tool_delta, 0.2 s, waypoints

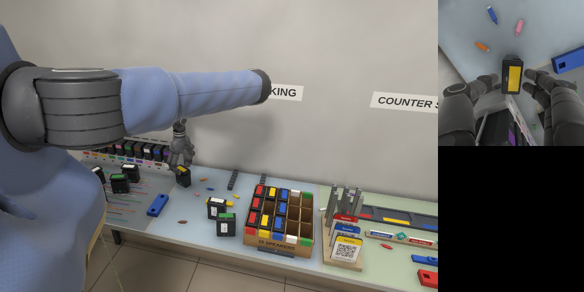R -192 816 1161, -1 100 -1, -67 -1 -74, 50, tips 0 -37 177, 15 36 178, -15 35 178. Base. Camera 923, -1 51 86, 100 1 0

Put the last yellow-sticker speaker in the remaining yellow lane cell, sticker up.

R500500505500500500499t500501500i500499500m500499500
